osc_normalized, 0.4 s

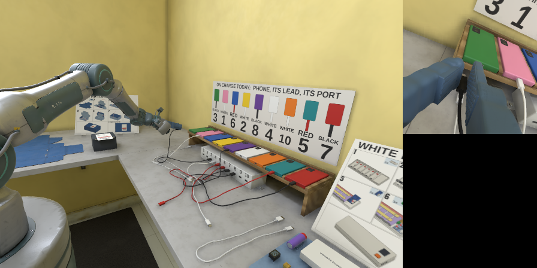R 494 751 133, 90 30 -30, 35 -93 12, 9. Base. Camera 379 -378 426, 21 94 -28, 98 -21 4

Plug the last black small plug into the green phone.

[0.000, -0.011, 0.010, 0.000, 0.000, 0.000, 0.84, 0.006, 0.129, 0.000]
